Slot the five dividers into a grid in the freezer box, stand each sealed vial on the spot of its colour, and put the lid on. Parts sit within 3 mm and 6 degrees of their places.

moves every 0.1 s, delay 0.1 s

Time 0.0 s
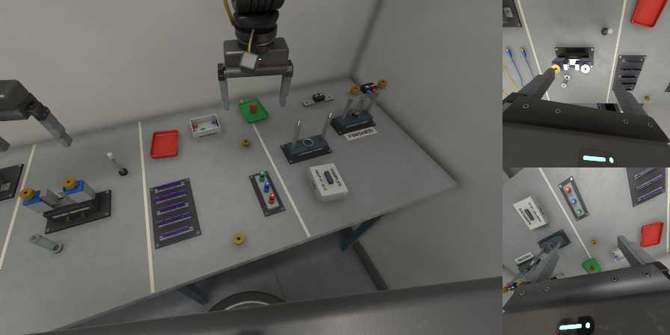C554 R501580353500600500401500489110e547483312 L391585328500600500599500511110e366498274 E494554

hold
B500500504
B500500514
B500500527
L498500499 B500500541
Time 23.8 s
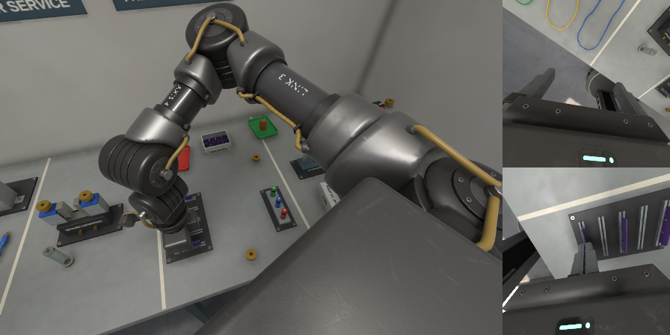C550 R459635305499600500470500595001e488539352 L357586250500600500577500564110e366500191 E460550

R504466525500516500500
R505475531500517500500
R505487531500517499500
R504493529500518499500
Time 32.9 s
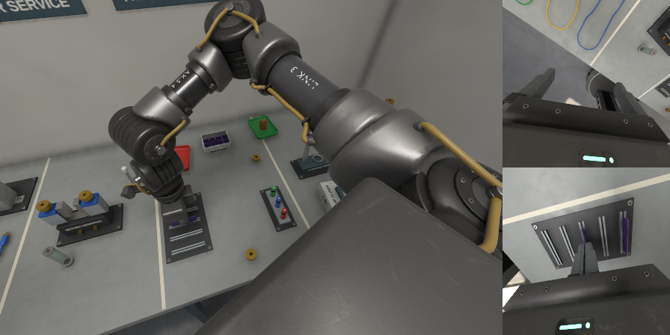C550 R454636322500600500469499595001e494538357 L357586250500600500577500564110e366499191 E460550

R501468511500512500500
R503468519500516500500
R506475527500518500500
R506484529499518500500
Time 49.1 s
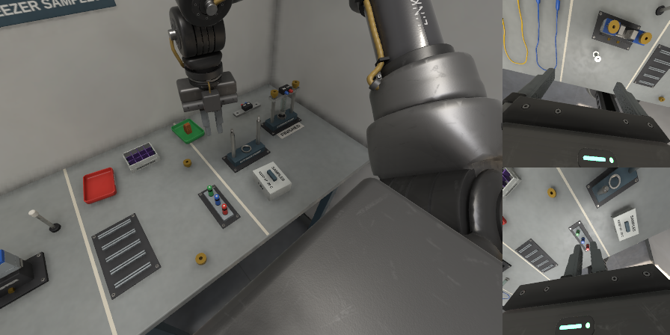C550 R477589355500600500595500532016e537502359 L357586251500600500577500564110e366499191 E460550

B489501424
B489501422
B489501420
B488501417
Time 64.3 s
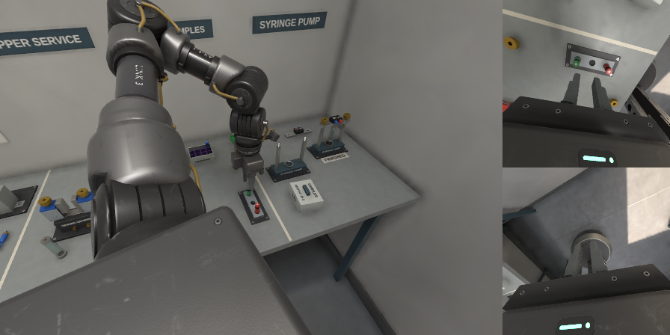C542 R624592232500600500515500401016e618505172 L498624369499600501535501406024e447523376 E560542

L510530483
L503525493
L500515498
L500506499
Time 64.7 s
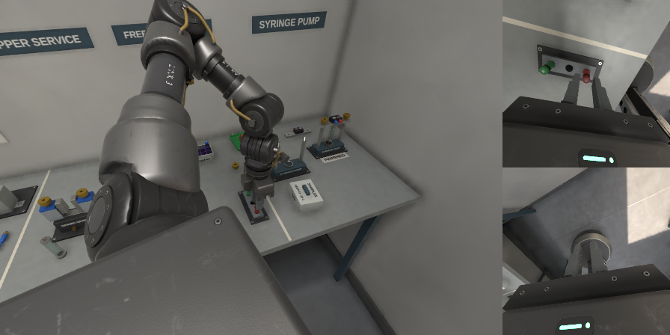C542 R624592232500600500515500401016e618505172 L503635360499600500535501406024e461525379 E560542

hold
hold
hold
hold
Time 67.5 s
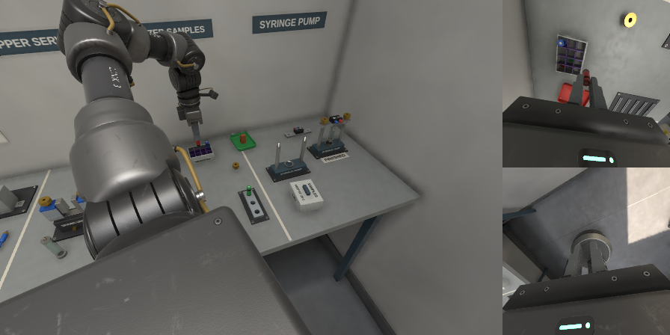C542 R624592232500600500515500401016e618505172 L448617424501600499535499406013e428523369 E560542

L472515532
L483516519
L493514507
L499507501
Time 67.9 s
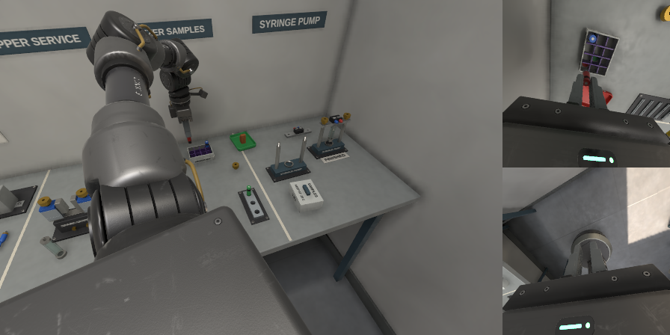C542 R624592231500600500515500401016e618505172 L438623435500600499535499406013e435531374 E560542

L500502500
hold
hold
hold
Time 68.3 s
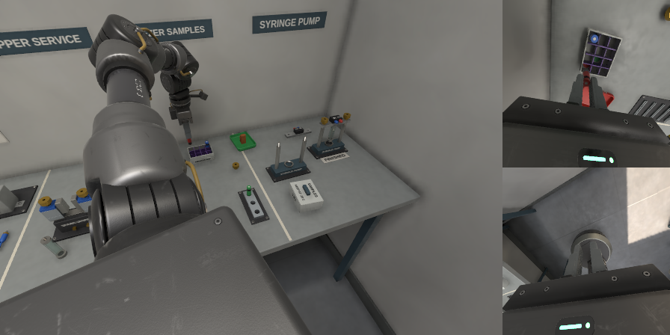C542 R624592232500600500515500401016e618505172 L438624435500600500535500406013e435532375 E560542

hold
L499504499
L499510499
L500516499
L500520500
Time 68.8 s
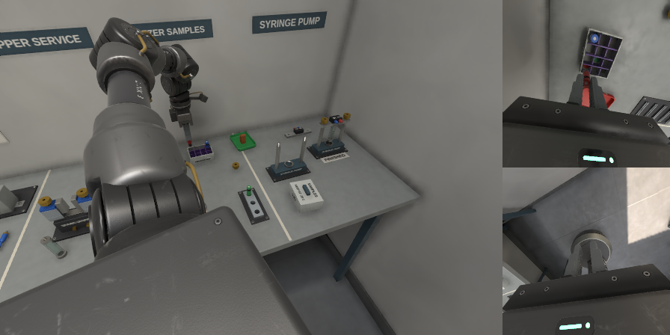C542 R624592232500600500515500401016e618505172 L438627435500600500535500406013e435534375 E560542

L500521500
L499520500
L500514500
L500510500
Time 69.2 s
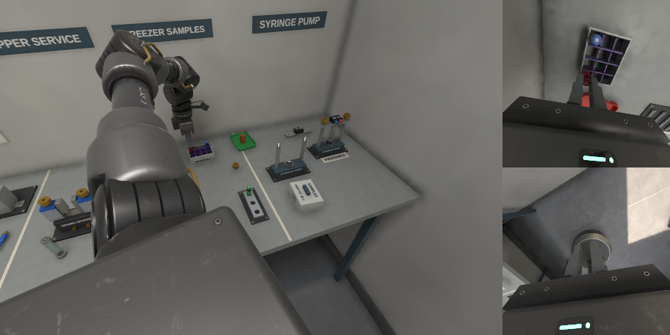C542 R624592232500600500515500401016e618505172 L438635435500600500535500406013e435539376 E560542

hold
hold
hold
L500500500500500500511
hold
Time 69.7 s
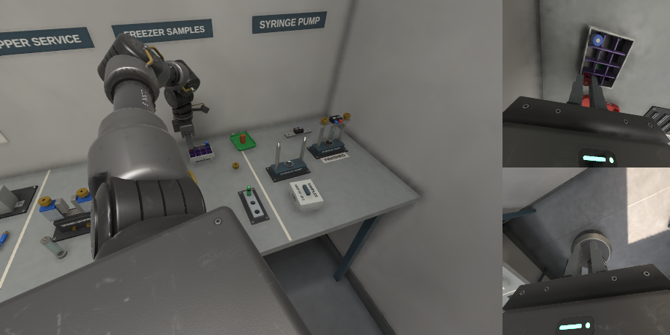C542 R624592232500600500515500401016e618505172 L438637435500600500535500406013e436541376 E560542

hold
hold
L501495499
L501485499
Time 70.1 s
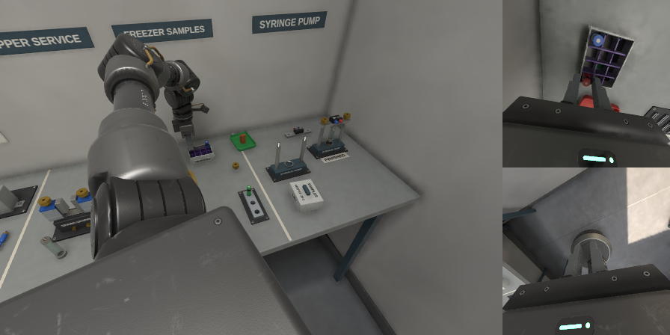C542 R624592232500600500515500401016e618505172 L438637435500600500535500406024e436541376 E560542

L507475494e496477494
L518468483e491467489
L528471472e486468486
L535481465e485476486
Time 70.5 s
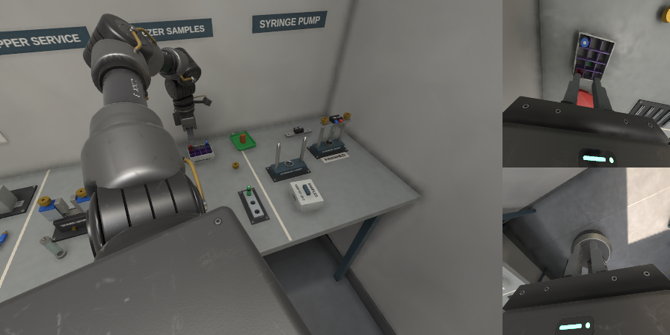C542 R624591232500600500515500401016e618505172 L443626430500600500535500406024e433532374 E560542

L539491461e488483489
L540498460
L541500460
L542500460
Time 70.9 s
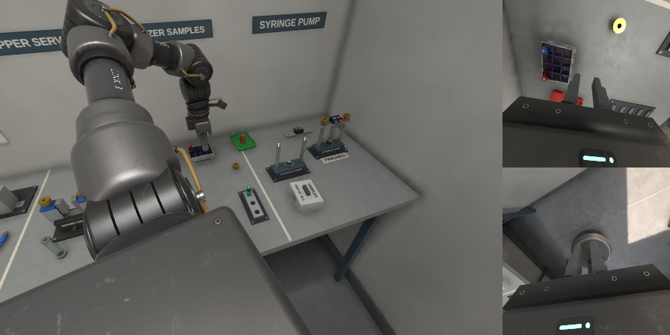C542 R624592232500600500515500401016e618505172 L459623414500600500535501406024e428524369 E560542

L541500460
L541500460e508501504
L542501460e513502507
L542501460e516506510
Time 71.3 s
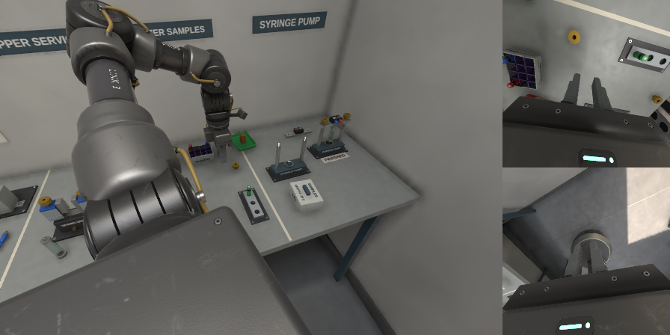C542 R624591232500600500515500401016e618505172 L476623398500600501535501406024e429525370 E560542

L541505461e520512513
L539511462e528507514
L532520469
L521528479
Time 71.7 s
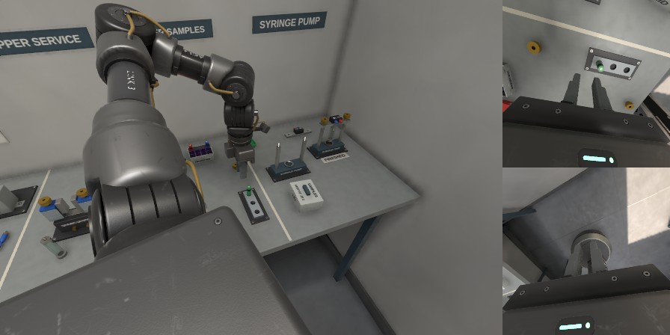C542 R624592232500600500515500401016e618505172 L493626382499600501535501406024e438528375 E560542

L511529489
L504521497
L501512500
hold
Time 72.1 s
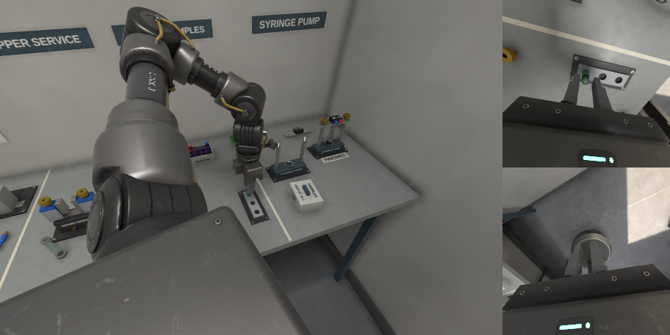C542 R624592232500600500515500401016e618505172 L497636378499600500535500406024e448530378 E560542

hold
hold
L499500501500500500486
hold
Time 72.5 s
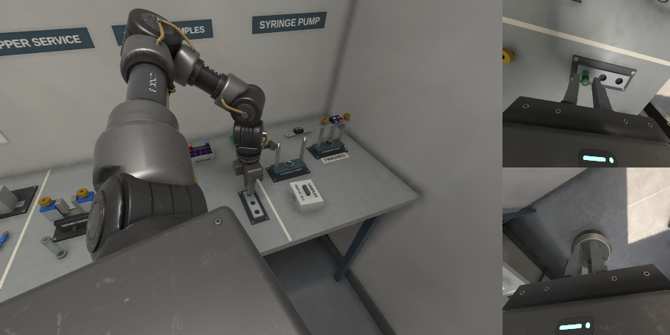C542 R624592232500600500515500401016e618505172 L497637378500600500535500406024e448530379 E560542

hold
hold
L500494499
L500484499
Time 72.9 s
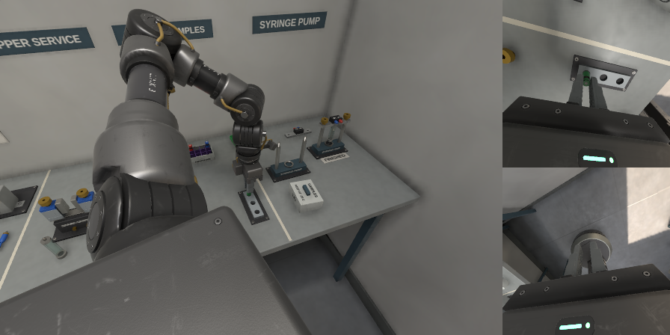C542 R624592232500600500515500401016e618505172 L497637378500600500535500406013e448531378 E560542

L497471503500500500497
L491460509500500500497
L482459519500500500497
L471469530500500500506e471489485
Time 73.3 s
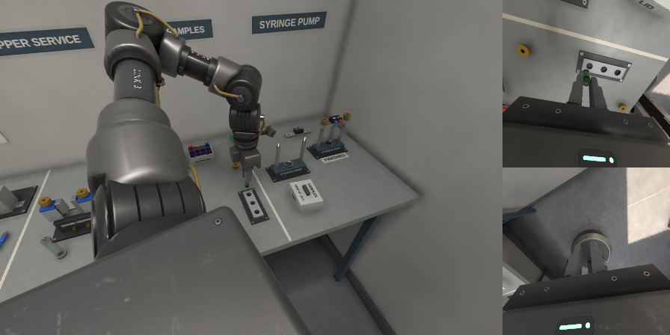C542 R624592232500600500515500401016e618505172 L494624381500600500535500406013e442527376 E560542

L463483538e477483484
L460492541e483486487
L459497542e488492491
L459499543
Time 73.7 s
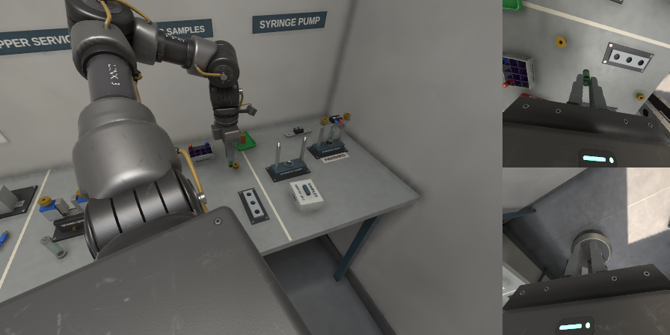C542 R624592232500600500515500401016e618505172 L479617396501600499535499406013e431522370 E560542

L459500543
L459500542
L459501542
L459503543
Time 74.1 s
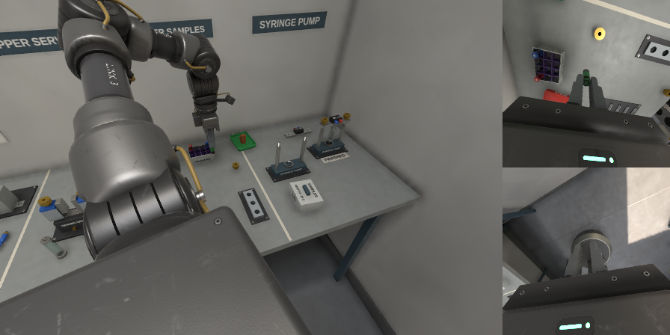C542 R624592232500600500515500401016e618505172 L462617414501600499535499406013e429521368 E560542

L462507540
L465512536
L475515526
L488516514
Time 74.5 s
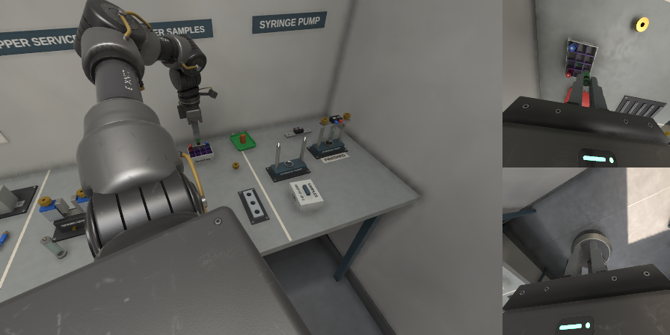C542 R624592232500600500515500401016e618505172 L447620429501600499535499406013e433526372 E560542

L497512505
L500506500
hold
hold
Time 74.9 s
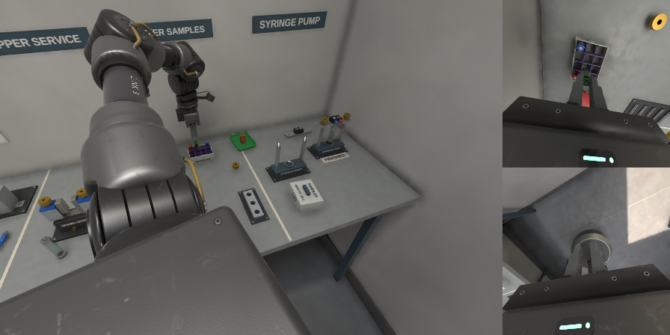C542 R624592232500600500515500401016e618505172 L445624432500600500535500406013e434530374 E560542

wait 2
L500505499
L500510499
L500516499
L500520500
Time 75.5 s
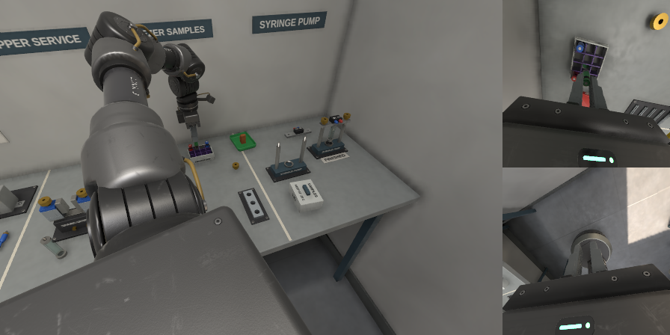C542 R624592232500600500515500401016e618505172 L445626432500600500535500406013e434532374 E560542

L500521500
L500520500
L500515500
L500509500
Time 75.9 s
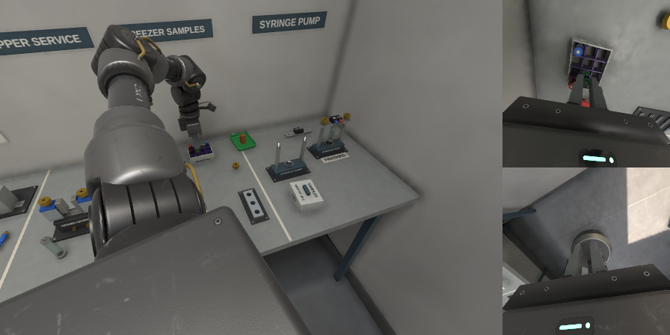C542 R624592232500600500515500401016e618505172 L445634431500600500535500406013e434537375 E560542

L500504500
hold
hold
L500500499500500500517
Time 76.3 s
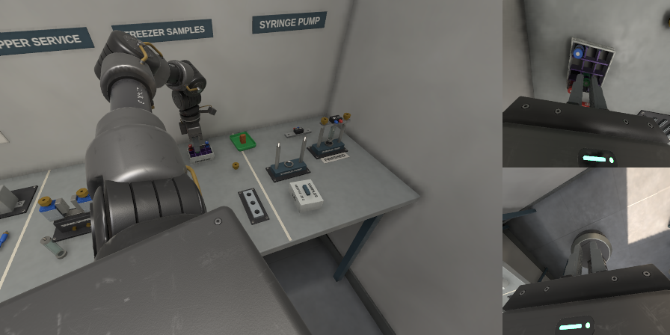C542 R624592232500600500515500401016e618505172 L445637432500600500535500406013e434539376 E560542

hold
hold
L500500500
L500498500
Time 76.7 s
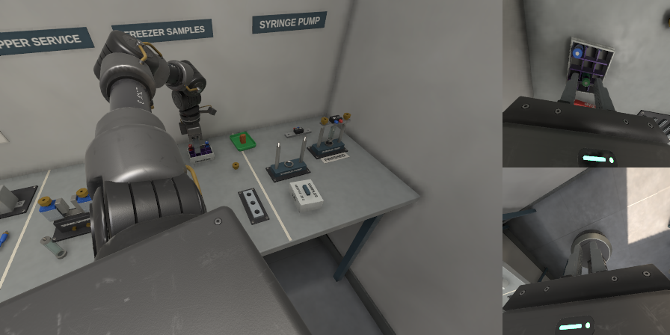C542 R624592232500600500515500401016e618505172 L445637431500600500535500406030e434539376 E560542

L500490500500501500500
L502480499500503500500
L511469494500508500500
L520464488500513500500e502465492
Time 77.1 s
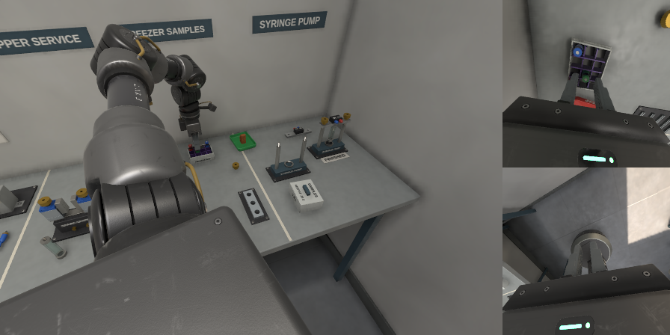C542 R624592232500600500515500401016e618505172 L446632431500600500532500405030e434536375 E560542

L526471484500516500500e503469493
L527483483500516500500
L526492485500517500500
L524497486499518500500
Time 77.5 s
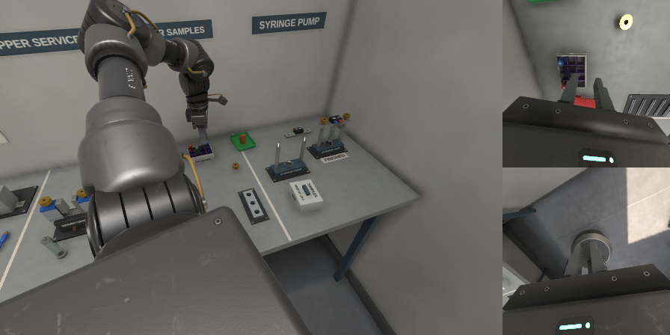C542 R624592232500600500515500401016e618505172 L456621425500600501510501400030e434525373 E560542

L530498483499519500500
L538498478500519500500
L544499475500519500500
L545499474500519500500
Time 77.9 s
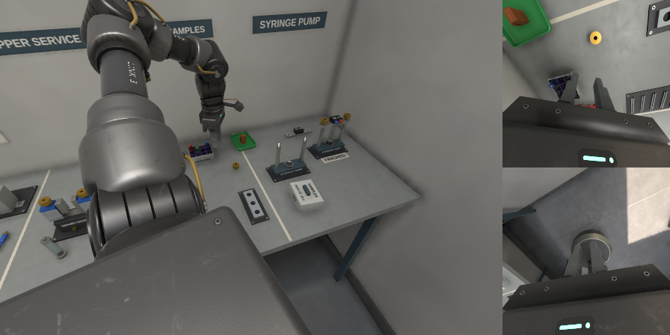C542 R624592232500600500515500401016e618505172 L470621417500600500482500402030e438521372 E560542

L545500474500519499500
L545500474500519499500
L545500474499519500500e530489503
L546500474499519500500e535488503
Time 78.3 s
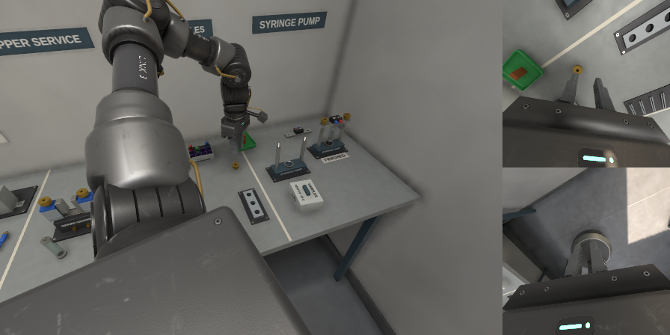C542 R624592232500600500515500401016e618505172 L489621406500600500456500410030e446518374 E560542

L546499473499519499500
L545499474500519499500
L544500474500519499500
L545500474500519500500
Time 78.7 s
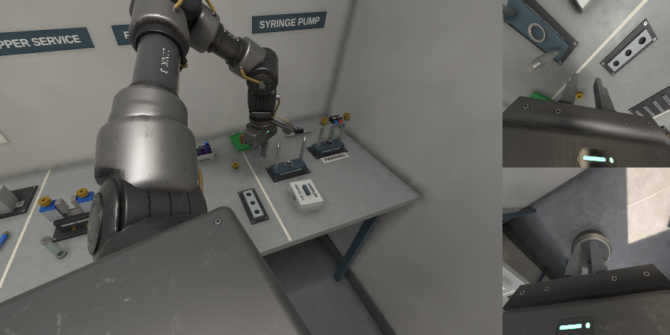C542 R624592232500600500515500401016e618505172 L508621395500600500433500426030e461513375 E560542

L544499475500519500500
L542499476500519500500
L534501480499519499500
L527502485499518499500
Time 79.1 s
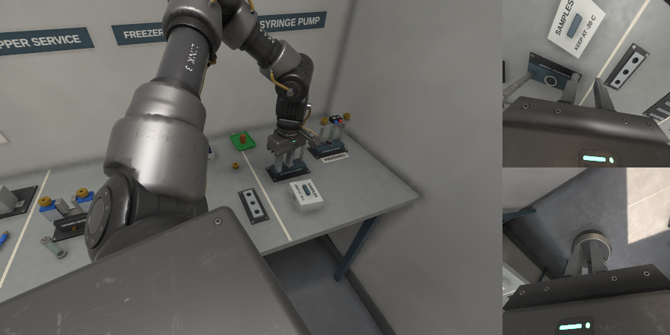C542 R624592232500600500515500401016e618505172 L526621385499600500415500448030e478509373 E560542

L524504486500517499500e520505499
L526506485500515500500e522508500
L526513485500512500500
L525519486500510500500
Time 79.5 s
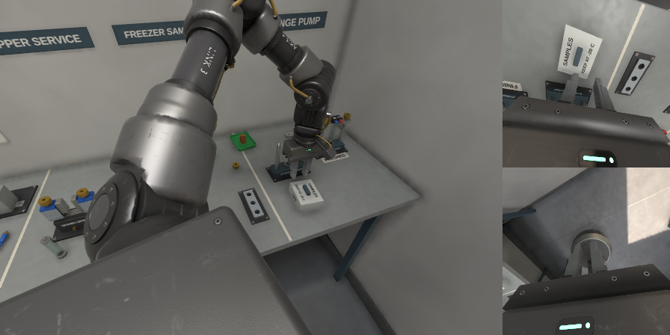C542 R624591232500600500515500401016e618505172 L537623379500600500405500469030e489511372 E560542

L515519491500507499500
L506514497
L499507500500501500500
hold
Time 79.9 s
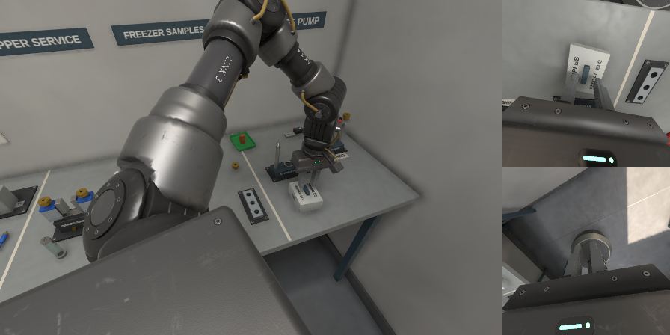C542 R624592232500600500515500401016e618505172 L542630376500600500403500477030e498515372 E560542

hold
hold
hold
hold
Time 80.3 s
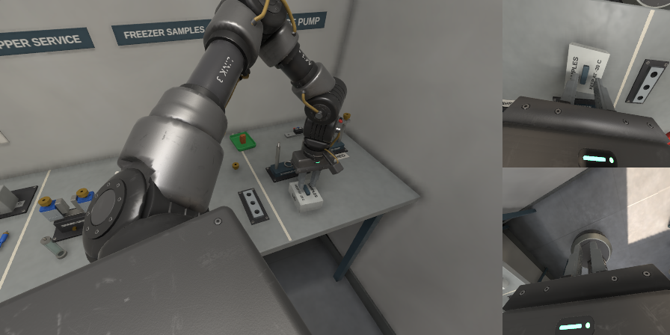C542 R624592232500600500515500401016e618505172 L542630376500600500403500477030e498516372 E560542

L502506501
L504511501
L503514500
L501512500
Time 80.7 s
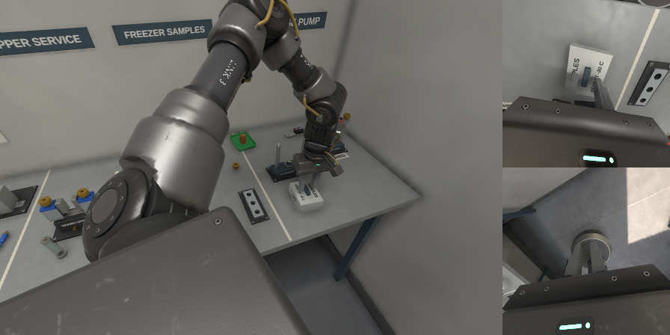C542 R624592232500600500515500401016e618505172 L543633376500600500403500477030e500517372 E560542

L500508500
L500502500500500499500
hold
hold
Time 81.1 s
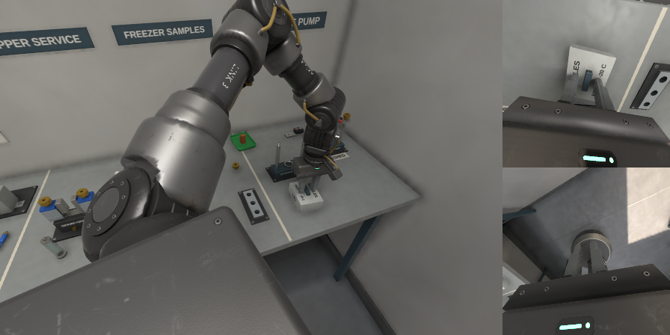C542 R624592232500600500515500401016e618505172 L543636376500600500403500477030e501520373 E560542

L500500500500500500478
hold
hold
hold
